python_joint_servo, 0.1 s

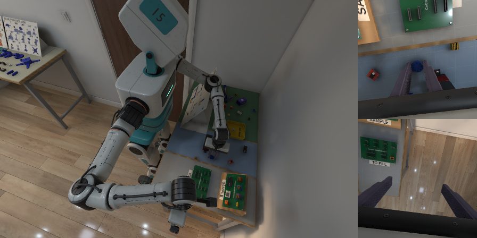R joints 145 86 -126 104 98 -108 17, 358 -483 263, 0 0 -100, 0 -100 0, 128. L joints 82 -11 -105 60 90 -74 -19, 458 -102 16, 0 0 -100, -100 1 0, 28. Torso joints 384. Base. Camera 368 -598 971, -16 59 -79, 95 30 3
right.servo_j([2.528, 1.508, -2.198, 1.811, 1.703, -1.878, 0.305])
right.gripper.move(0.128)
left.servo_j([1.426, -0.184, -1.838, 1.045, 1.567, -1.289, -0.332])
left.gripper.move(0.028)
torso.move(0.384)
base.move(0.000, 0.000, 0.000)

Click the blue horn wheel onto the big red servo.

left.servo_j([1.441, -0.176, -1.828, 1.066, 1.571, -1.301, -0.323])
left.gripper.move(0.000)
